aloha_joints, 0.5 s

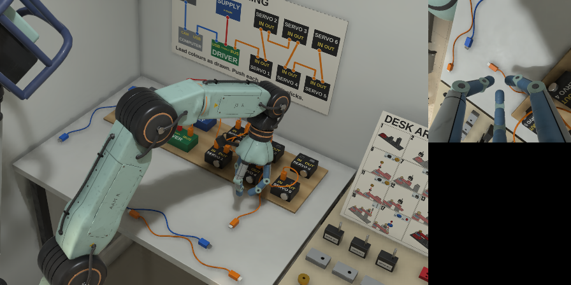R joints 21 16 81 -2 89 -19, 420 -172 91, -32 1 -95, 95 -3 -32, 22, tips 0 -19 146, 17 10 147, -16 10 146. Torso joints 56. Base. Camera -564 -673 1152, 66 40 -64, 56 -83 5
[0.366, 0.272, 1.411, -0.027, 1.545, -0.330, 0.16, 0.000, -0.019, 0.146, 0.017, 0.010, 0.147, -0.016, 0.010, 0.146, 0.056, 0.000, 0.000, 0.000]

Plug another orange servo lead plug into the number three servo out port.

[0.342, 0.524, 1.186, -0.111, 1.870, -0.296, 0.15, 0.000, -0.019, 0.146, 0.017, 0.010, 0.147, -0.016, 0.010, 0.147, 0.056, 0.000, 0.000, 0.000]
